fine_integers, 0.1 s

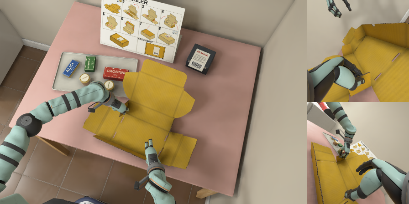R 507 -178 962, 29 18 -94, 79 51 34, 56, tips 13 5 105, 18 74 105, 3 73 105. L 650 32 851, 13 1 -99, -4 100 1, 0, tips 13 -32 103, 17 -41 104, 2 -42 105. Base. Camera 297 -293 2080, 35 16 -93, 41 -91 0
50695,-17776,96184,14132,25794,4518,5577,1297,515,10454,1765,7355,10523,327,7349,10514,64987,3240,85108,-602,30084,132,0,1290,-3210,10306,1734,-4106,10362,200,-4215,10489,0,0,0

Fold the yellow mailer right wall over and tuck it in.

50704,-17736,96184,14134,25797,4514,5585,1308,482,10454,1762,7374,10523,326,7412,10513,63891,3256,84736,-629,30091,126,0,1783,-6219,8523,1551,-2265,9269,490,-2990,9783,0,2,0
